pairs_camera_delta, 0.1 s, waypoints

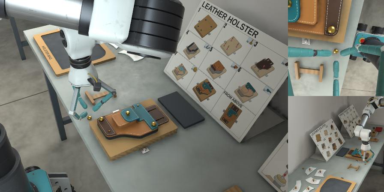R -175 64 996, 0 76 64, -99 9 -11, 25, tips 0 -19 167, 16 9 167, -16 10 167. Base. Camera 704, 0 -76 -64

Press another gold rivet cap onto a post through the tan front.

position x=+0 y=+0 z=+1 rotation rx=+0.0 ry=-0.3 rz=-0.2 thumb thumb_x=+0 thumb_y=+0 thumb_z=+0 index index_x=+0 index_y=+0 index_z=+0 middle middle_x=+0 middle_y=+0 middle_z=+0 | base forward=+0 left=+0 turn_left=+0.0
